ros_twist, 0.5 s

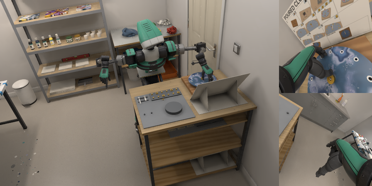R 400 -475 177, -1 0 -100, 94 -35 0, 70, tips 15 -12 123, 16 102 125, 6 44 74, -10 40 66, -22 39 60. L 536 386 80, -1 -1 -100, -94 -34 1, 57, tips 19 -15 125, 24 -87 125, 6 -87 125, -10 -40 66, -21 -39 59. Base. Camera 2097 -416 1246, -80 10 -59, 20 97 -12

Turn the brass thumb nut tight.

right_twist: {linear: {x: 0.000, y: 0.000, z: 0.000}, angular: {x: 0.00, y: 0.00, z: 0.00}}
right_gripper: {position: 0.070}
right_thumb: {thumb_x: 0.000, thumb_y: 0.000, thumb_z: 0.000}
right_index: {index_x: 0.000, index_y: 0.000, index_z: 0.000}
right_middle: {middle_x: 0.000, middle_y: 0.000, middle_z: 0.000}
right_ring: {ring_x: 0.000, ring_y: 0.000, ring_z: 0.000}
right_little: {little_x: 0.000, little_y: 0.000, little_z: 0.000}
left_twist: {linear: {x: -0.019, y: -0.019, z: 0.000}, angular: {x: 0.00, y: 0.00, z: 0.00}}
left_gripper: {position: 0.072}
left_thumb: {thumb_x: -0.005, thumb_y: 0.015, thumb_z: -0.001}
left_index: {index_x: 0.000, index_y: 0.000, index_z: 0.000}
left_middle: {middle_x: 0.000, middle_y: 0.000, middle_z: 0.000}
left_ring: {ring_x: 0.000, ring_y: 0.000, ring_z: 0.000}
left_little: {little_x: 0.000, little_y: 0.000, little_z: 0.000}
cmd_vel: {linear: {x: 0.000, y: 0.000}, angular: {z: 0.000}}
